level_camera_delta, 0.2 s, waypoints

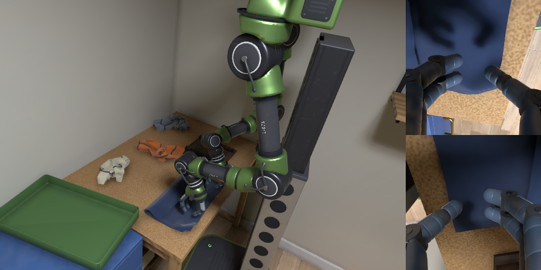R 159 876 986, -10 99 6, -86 -11 49, 25, tips 0 -22 146, 12 20 147, -12 20 146. L 60 876 804, -9 99 5, 86 11 -49, 25, tips 0 22 145, 12 -20 146, -12 -20 146. Base. Camera 939, 7 52 85, 99 -13 0

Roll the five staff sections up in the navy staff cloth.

R515515492498500498501t500500500i500500500m500500500 L514515492499500497501t500500500i500499500m500500500 B500500500
